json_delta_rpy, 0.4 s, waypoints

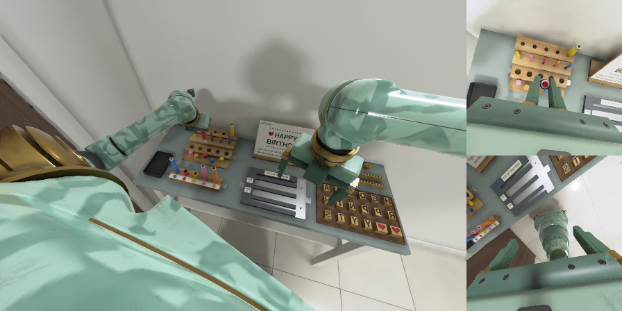R 348 25 1130, 0 0 -100, 0 -100 0, 110. L 449 458 991, 47 18 -86, 36 -93 0, 17. Base. Camera 93 44 1488, 50 36 -79, 59 -81 0

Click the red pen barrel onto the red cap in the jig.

{"right": {"position": {"x": -0.2, "y": 0.2, "z": 0.1}, "rotation": {"roll": 0.0, "pitch": -0.1, "yaw": 0.0}}, "left": {"position": {"x": -137.4, "y": -5.8, "z": -28.0}, "rotation": {"roll": -0.1, "pitch": 0.3, "yaw": 0.0}, "grip": 0.00}, "base": {"forward": 0.1, "left": 0.0, "turn_left": 0.0}}
